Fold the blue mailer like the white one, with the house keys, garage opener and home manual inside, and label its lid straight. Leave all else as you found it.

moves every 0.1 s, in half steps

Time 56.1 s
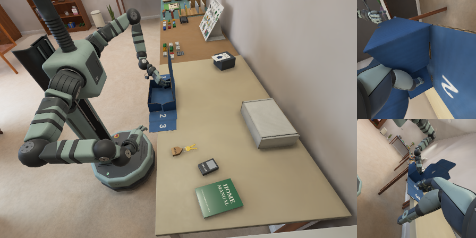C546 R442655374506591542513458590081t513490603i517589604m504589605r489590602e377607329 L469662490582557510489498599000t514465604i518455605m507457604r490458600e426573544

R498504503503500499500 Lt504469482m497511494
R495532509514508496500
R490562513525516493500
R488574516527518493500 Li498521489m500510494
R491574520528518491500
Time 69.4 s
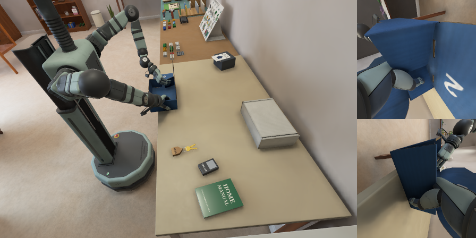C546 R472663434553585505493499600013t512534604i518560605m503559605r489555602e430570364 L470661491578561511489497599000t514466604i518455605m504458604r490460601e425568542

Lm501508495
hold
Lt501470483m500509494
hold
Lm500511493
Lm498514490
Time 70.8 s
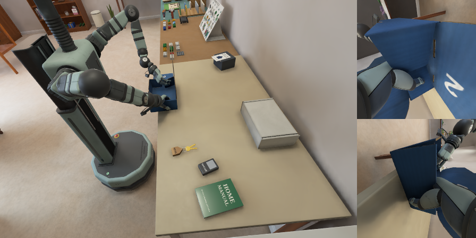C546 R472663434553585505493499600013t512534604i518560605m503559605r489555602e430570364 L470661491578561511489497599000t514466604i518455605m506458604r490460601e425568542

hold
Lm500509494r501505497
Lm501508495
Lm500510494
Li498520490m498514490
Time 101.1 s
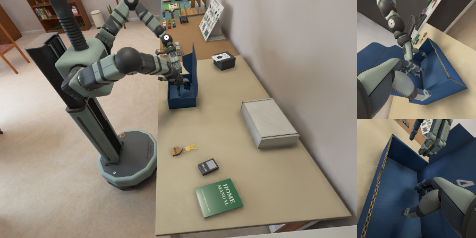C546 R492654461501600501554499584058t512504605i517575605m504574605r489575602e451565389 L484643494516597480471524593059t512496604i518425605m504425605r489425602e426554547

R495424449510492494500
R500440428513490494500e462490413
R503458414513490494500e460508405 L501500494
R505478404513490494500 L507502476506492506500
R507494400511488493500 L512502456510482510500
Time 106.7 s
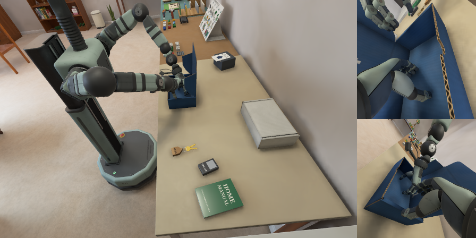C546 R486641442515597521521476595059t512504605i518575605m503575606r490575602e438565360 L492666472501600500439500580060t512498604i517425605m503426605r489424602e444562519

R501500503 Lt500498501
hold
hold
R467490476t500495500i500505500m500505500r500505500 L493474508t500501500i500496499m500495500r500497500
R438480448502504501500t500492500i500508500m500508500r500508500 L490430510498500499500t499514498i501482496m500484498r500483496
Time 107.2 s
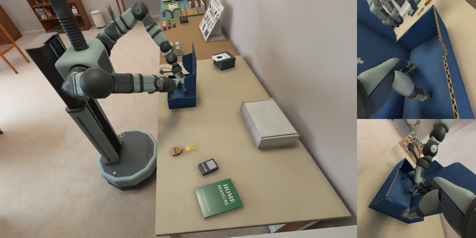C546 R482640438514597521521476595064t512501605i518578606m503578606r490578602e435565357 L492662473500600500439499580062t512498605i517424605m503424605r489423602e442561519

R433476424505512503500t500489499i500511499m500511499r500509500 L476398514492500493500t499528490i500470488m500470490r500472491e450434538
R446476413507518504500t501490498m500510499r500510500 L454400520491502492500t500529486i500470486m500470487r501472488e441436554
R463480409510522503500i500506499 L432424521491500492500t500520487r501481490
R475484407510526503500 L419454516493500496500t501509492i500491494m500490494r500490493
R480488419509522505500 L420478507t501503496
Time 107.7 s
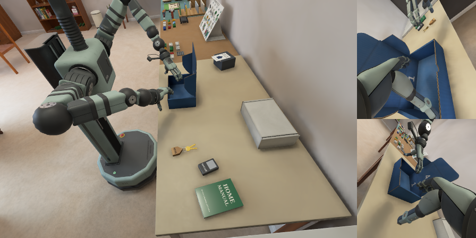C546 R471634414517595527540468586081t513490603i518589604m503589605r490589602e408576335 L477642477505600493440509579081t512530590i518390590m503391592r490390589e427544531

R483490434507518504500r500501500 L428492500m500498499
R486492444507516504500 L436498500500500500500
R490494462505512503500 L454500499
R493498480 L481500501
hold
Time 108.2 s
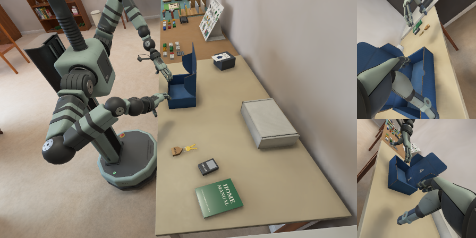C546 R469633404518594530548465580081t513489603i518589604m503589605r490590602e396606330 L465641476505600493440509579081t513531589i518390590m503389591r489389588e421540533

hold
hold
hold
hold
R496498500 L496500502
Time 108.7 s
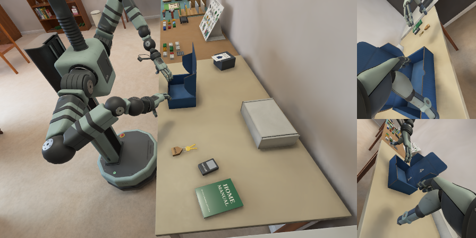C546 R469633404518594530549466580081t513489603i518589604m503589605r490590602e396606330 L465641476505600493440509579081t513531589i518390590m503389591r489389588e421540533

R496498500
R496498500
L499500502
hold
hold
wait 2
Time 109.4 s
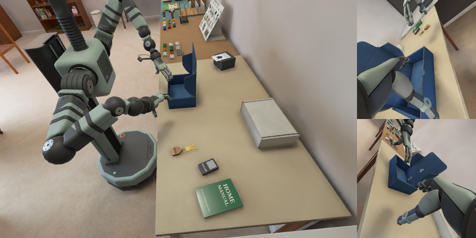C546 R468633404518594530549466580081t513489603i518589604m503589605r490590602e395607330 L465641476505600493440509579081t513531589i518390590m503389591r489389588e421540533

B501496496
B504487489
B507477480
B510467471
B512459463
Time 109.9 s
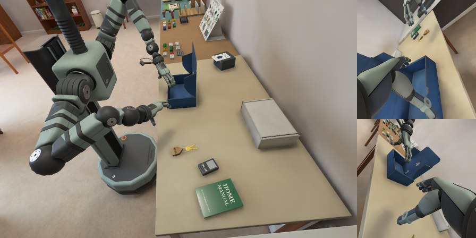C546 R469633386520594528554466577081t513489603i518589604m503589605r490590602e392606320 L471641458505600492446509583081t513531589i518390590m503389591r489389588e428540520

B513451457
B514446452
B516442448
B516439446
B516437445
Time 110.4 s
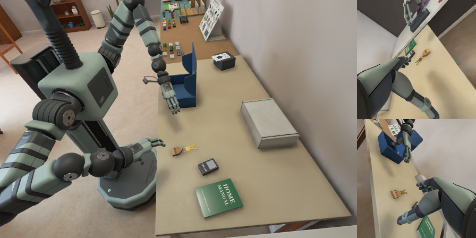C546 R462633335525594524568466565081t513489603i518589604m503589605r490590602e375607287 L478641406503600492463509592081t513531589i518390590m503389591r489389588e448540477

B516438446
B516441448
B515445450
B514450455
B512457462
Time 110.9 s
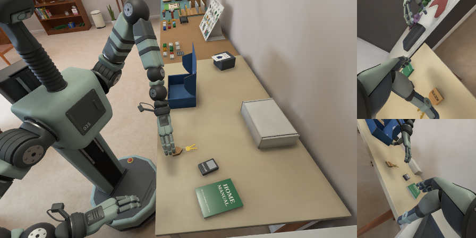C546 R447633288529594519579465551081t513489603i518589604m503589605r490590602e351607257 L476641355502600492481508598081t513531589i518390590m503389591r489389588e460540429

B510465469
B507474476
B505483485
B502493494
hold
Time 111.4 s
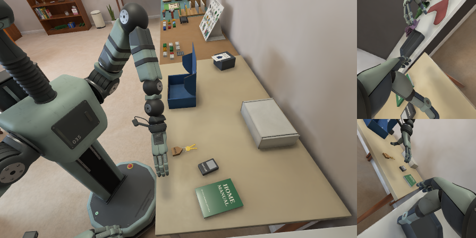C546 R439633273530594517582465546081t513489603i518589604m503589605r490590602e340606246 L472641338501600492487508599081t513531589i518390590m503389591r489389588e462540410

hold
hold
hold
hold
hold
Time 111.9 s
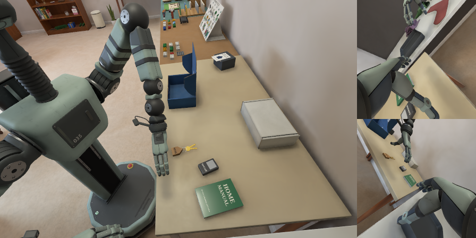C546 R440633274530594517582465546081t513489603i518589604m503589605r490590602e340607246 L473641338501600492487509599081t513531589i518390590m503389591r489389588e462540409

hold
hold
hold
hold
hold
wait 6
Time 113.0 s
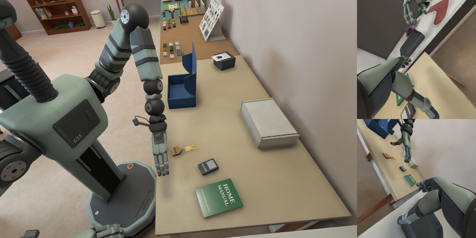C546 R440633274530594517582466546081t513489603i518589604m503589605r490590602e340607246 L473641338501600491487509599081t513531589i518390590m503389591r489389588e462540409

L539506481502498501500
L577512459504494500500
L591516451504494500500
L591516451503494502500
L590514453502494501500
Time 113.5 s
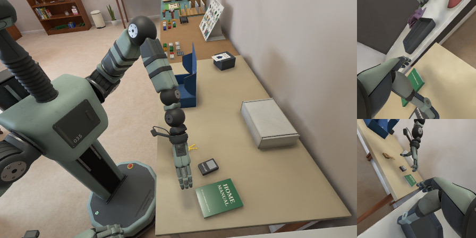C546 R440633274530594517582466546081t513489603i518589604m503589605r490590602e340607246 L494645327500600495482504598081t513531589i518390590m503389591r489389588e468547400

L589512454503494499500
L587514453503494499500
L590514453504492500500
L593514452504492500500
L586512455503494499500
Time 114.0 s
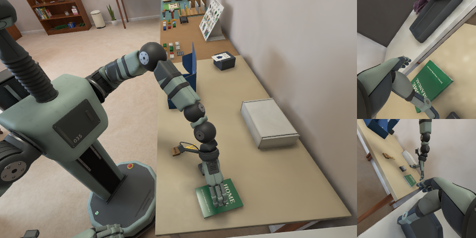C546 R440633274530594517582466546081t513489603i518589604m503589605r490590602e340607246 L519650314499600500477500597081t513531589i518390590m503389591r489389588e475562386

L552506475
L516500493498498499500
hold
L498496503
hold
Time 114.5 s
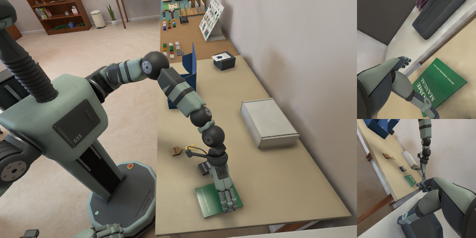C546 R440633274530594517582465546081t513489603i518589604m503589605r490590602e340607246 L523651311500600500476500597081t513531589i518390590m503389591r489389588e476568383

L501498503
L502498504
L502496504
hold
L501498503
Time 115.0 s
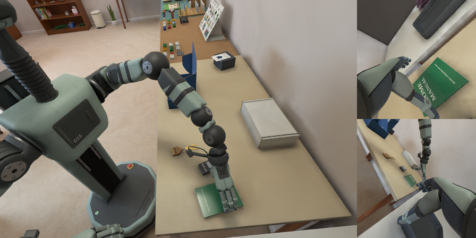C546 R440633274530594517582466546081t513489603i518589604m503589605r490590602e340607246 L523650311500600500476500597081t513531589i518390590m503389591r489389588e476568383

hold
hold
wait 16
L501532503
L503564502500498500500
L502564501
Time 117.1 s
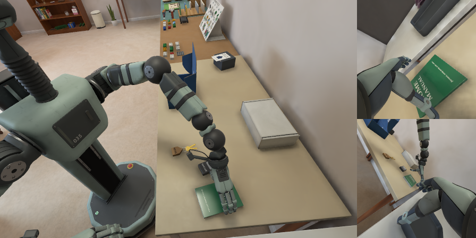C546 R440633274530594517582466546081t513489603i518589604m503589605r490590602e340607246 L524657311500600500475500597081t513531589i518390590m503389591r489389588e478573381

L502548501
L499540502
L498534503
L498520503
hold
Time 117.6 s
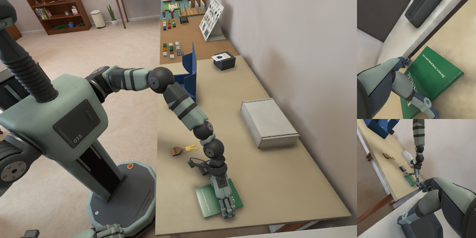C546 R440633274530594517582466546081t513489603i518589604m503589605r490590602e340607246 L524668311500600500475500597081t513531589i518390590m503389591r489389588e479580380

hold
hold
hold
hold
L496498502
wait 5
Lt500498503i500504503m500503503r500503502
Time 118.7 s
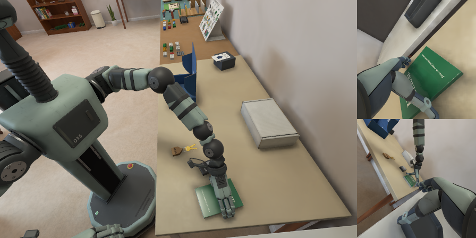C546 R440633274530594517582466546081t513489603i518589604m503589605r490590602e340607246 L524668311500600500475500597081t513531589i518390590m503389591r489389588e479580380

Lt500494506i500507506m500507506r500506505
Lt500491508i500510508m500510508r500509508
Lt500490507i500511507m500511507r500510508
Lt500492505i500511507m500511507r500511508
Lt500499501i500504503m500506504r500509505
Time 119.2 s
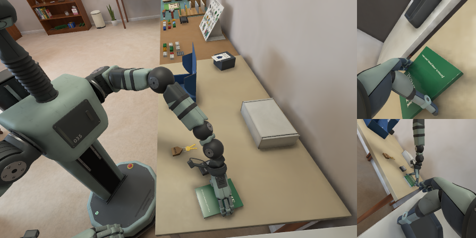C546 R440633274530594517582466546081t513489603i518589604m503589605r490590602e340607246 L524668311500600500475500597081t513522597i517401598m503401600r489401597e479580380

Lt500504496i500502501m500501500r500506503
Lt500496501i500505502m500502500r500502500
Lt500485506i500509503m500505500r500501500
Lt500481508i500512504m500508502r500503501
Li500512504m500508502
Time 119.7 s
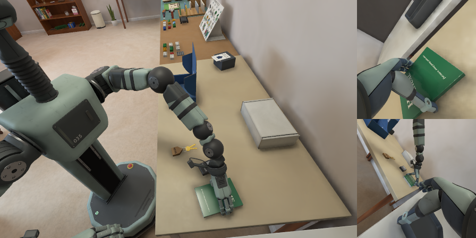C546 R440633274530594517582466546081t513489603i518589604m503589605r490590602e340607246 L524668311500600500475500597081t513520598i518404600m503404601r489404599e479580380

Lt500481506i500517506m500512504r500505502
Lt500480506
Li500517505r500505502
hold
hold
hold
Lt498480505r501505502
hold
hold
Lt497482505i499518505r500507502
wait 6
Lt497483505r501507502
hold
hold
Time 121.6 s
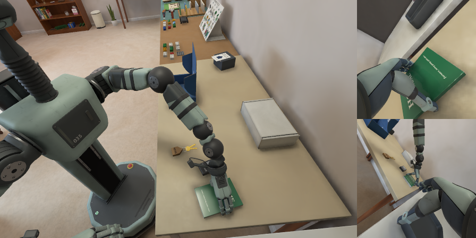C546 R440633274530594517582466546081t513489603i518589604m503589605r490590602e340607246 L524667311500600499475501597081t514520599i517405601m503406603r489406600e479580380

hold
hold
Lt496483505i500518505m501510502
hold
hold
hold
hold
Lt497484505r500508502
hold
hold
hold
Lt498484505m500510502
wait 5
Lt499485505
hold
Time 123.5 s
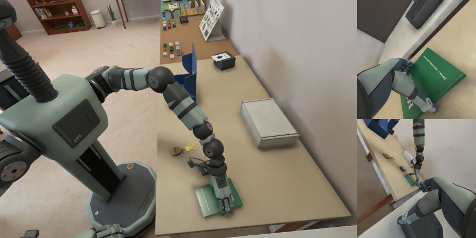C546 R440633274530594517582466546081t513489603i518589604m503589605r490590602e340607246 L524667311500600499475501597081t513520598i518406601m503406603r489407600e479580380

hold
hold
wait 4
L499480506
L497456505
L499424502
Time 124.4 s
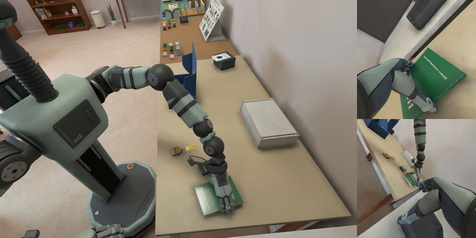C546 R440633274530594517582466546081t513489603i518589604m503589605r490590602e340607246 L524663311500600500475500597081t514521598i518407602m503407603r489408600e479577381

L496406502
L496400502
L498410503
L499444502
L499480502
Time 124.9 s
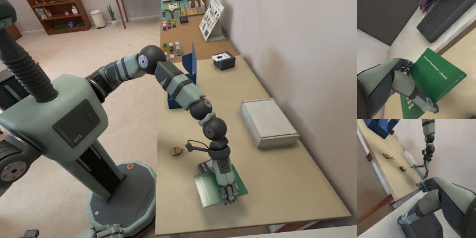C546 R440633274530594517582465546081t513489603i518589604m503589605r490590602e340607246 L524641311500600500475500597081t514521598i518407602m503408604r489408600e474563384

Lt497485504m500507501r501507502
hold
hold
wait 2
Lt496486504i500518504r501509503
B500500502
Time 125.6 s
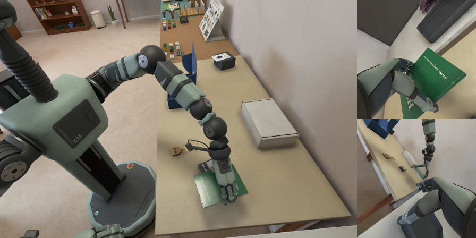C546 R440633274530594517582466546081t513489603i518589604m503589605r490590602e340607246 L524641311500600500475500597081t514520598i518406602m503407603r490407601e474563384

B498500511
B496500525
Li500517505r500510503 B494500540
B493499552
B491499561
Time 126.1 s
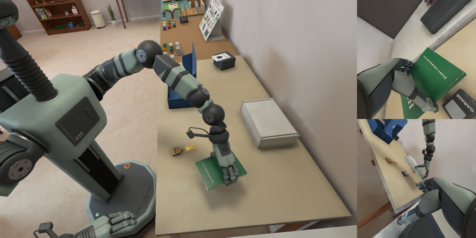C546 R448633283528594520576466555081t513489603i518589604m503589605r490590602e352607244 L527641329500600500464500593081t514520598i518406602m503407603r489408601e470563396

Lr501511503 B490499567
B490499571
B490499571
B490499568
B491499562
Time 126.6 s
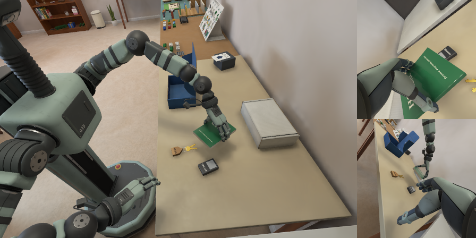C546 R463633307522594527559466573081t513489603i518589604m503589605r490590602e380607244 L527641373500600500441500580081t514520598i518406602m503407603r489408601e455563421

B492499553
B494500542
Lt495485504i500518504m501508501r501512503 B496500529
B498500514
hold
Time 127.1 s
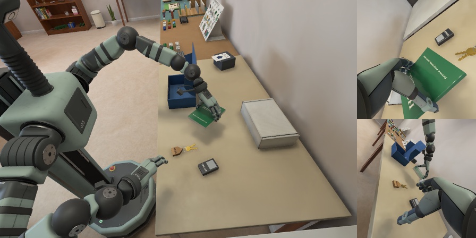C546 R468633321518594529549466580081t513489603i518589604m503589605r490590602e395607247 L522641395500600500430500571081t514520598i518407602m504407603r490408601e444563433

hold
B500500500
hold
hold
hold
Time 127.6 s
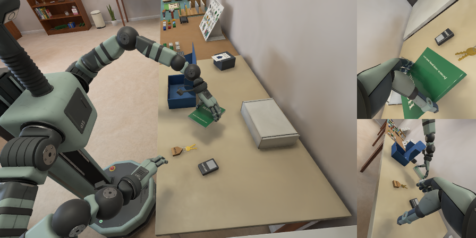C546 R468633321518594530549466580081t513489603i518589604m503589605r490590602e395607247 L522641395500600500430500571081t514520598i518407602m504407603r490408601e444563433

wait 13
Li500519505
hold
hold
hold
hold
hold
hold
hold
hold
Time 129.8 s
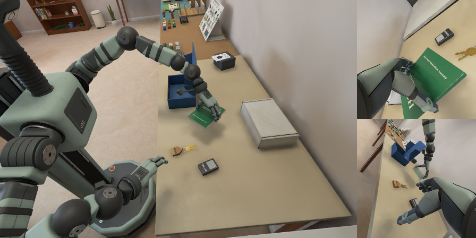C546 R468633321518594530549466580081t513489603i518589604m503589605r490590602e395607247 L522641395500600500430500571081t514521598i518407602m504407603r490408601e444563433

L458498520500492500500
L420498539500482500500
L404494546500478500500
L404496546500480500500
L409500545500480500500
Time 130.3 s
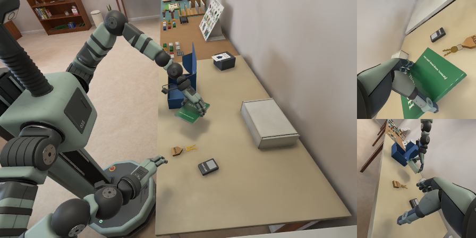C546 R468633321518594530549465580081t513489603i518589604m503589605r490590602e395607247 L504641404500600500420500560081t514520598i518407602m504407603r490408601e433549441

L409502545500480500500
L408500544502480501500
L407498545502478501500
L411498550500478500500
L419500560499478502500
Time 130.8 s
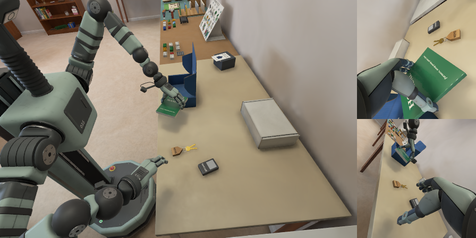C546 R468633320518594530549465580081t513489603i518589604m503589605r490590602e395607247 L479641416501600500410501543081t514520598i518407602m504407603r490408601e418538449

L441500574499478502500
L462500589500478500500
L481498597500478500500
L496498599502478501500
L510498598502478501500
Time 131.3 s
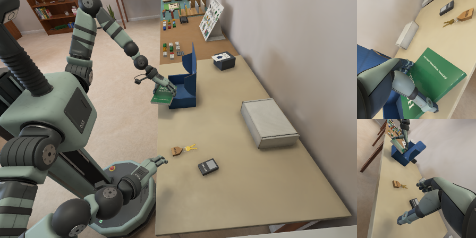C546 R468633321518594529549466580081t513489603i518589604m503589605r490590602e395607247 L470641439500600500403500522081t514521598i518407602m504407603r490408601e405537462

L523500596500478500500
L540502586500478500500
L557504577500478500500e529526514
L569504568500478500500e542530508
L570504559500480500500
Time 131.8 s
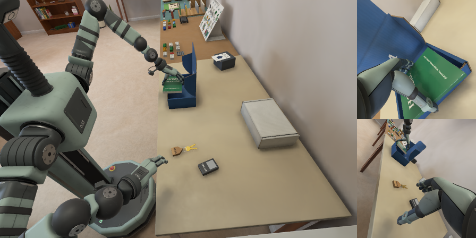C546 R468633321518594529549466580081t513489603i518589604m503589605r490590602e395607247 L483643462500600500400500501081t514520598i518407602m504407603r490408601e409543468

L543502534500488500500
hold
L498496499
L497494498501500498500
hold
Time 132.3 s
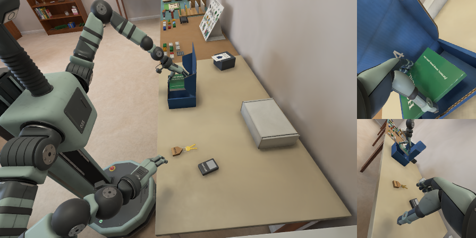C546 R468633321518594529549466580081t513489603i518589604m503589605r490590602e395607247 L489643467500600500400500496081t514520598i518407602m504407603r490408601e412545467

hold
hold
hold
L497498501
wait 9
Li499520505
hold
L500504500
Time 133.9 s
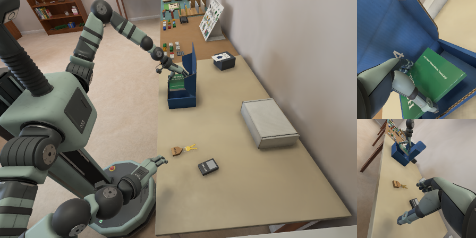C546 R468633321518594529549466580081t513489603i518589604m503589605r490590602e395607247 L489643467500600500400500496081t514521598i518407602m504407603r490408601e412545467

L507532500
L512558500
L509568501
L502562501
L498556499
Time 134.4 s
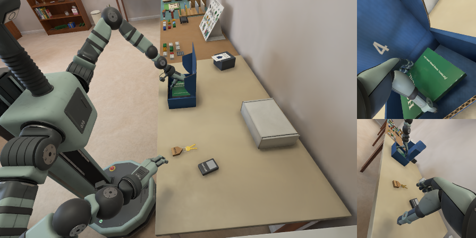C546 R468633321518594529549466580081t513489603i518589604m503589605r490590602e395607247 L491658467500600500400500496081t514521598i518407602m504407603r490408601e421554469

L498550499
L497538501
L497524501
L497510501
hold
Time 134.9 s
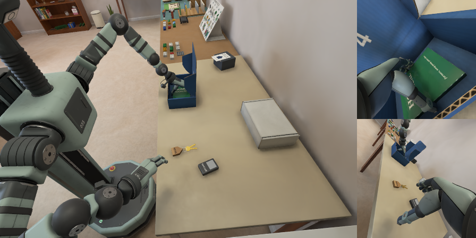C546 R468633321518594529549466580081t513489603i518589604m503589605r490590602e395607247 L491666467501600500400501496081t514521598i518407602m504407603r490408601e425560470

L497504501
hold
hold
hold
hold
hold
hold
hold
hold
hold
hold
hold
Li500521505m500507502
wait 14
L497504501t499492503i500511503m500504500r500506502
Lt500499500i500500501m500500501r500500501
Lt500501500i500499500m500499500r500499500
Lt499501500m500499500r500500499
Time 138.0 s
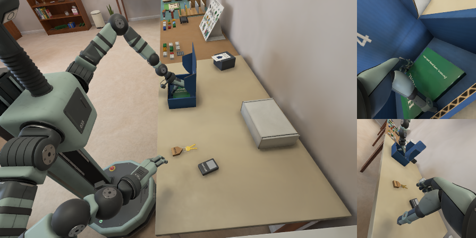C546 R468633321518594529549466580081t513489603i518589604m503589605r490590602e395607247 L491666467501600501400501496081t515521598i518403601m504406603r490406601e425560470

Lt499501499i500502500m500500499r500500499
Lt497500499i500500499m500499498r500499499
Lt501503496i500496496m500495496r500495497
Lt499506495i500491492m500490494r500490493
Lt496505495i500490491
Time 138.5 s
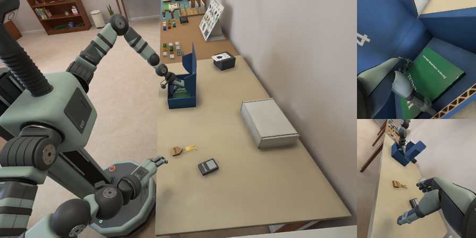C546 R468633321518594529549466580081t513489603i518589604m503589605r490590602e395607247 L491667467500600500400500496081t514527594i518400598m504401599r489402598e425561470

Lt498501499i500495496r500494495
Lt500497502i501500500
Li500502502
L498490499
L497474501i500501501
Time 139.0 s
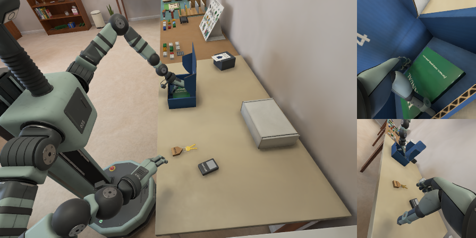C546 R468633321518594529549466580081t513489603i518589604m503589605r490590602e395607247 L491666467500600500400500496081t513526594i518396595m504396596r489396593e425560470

L497452501
L493430500
L488416500
L484412500
L486432501
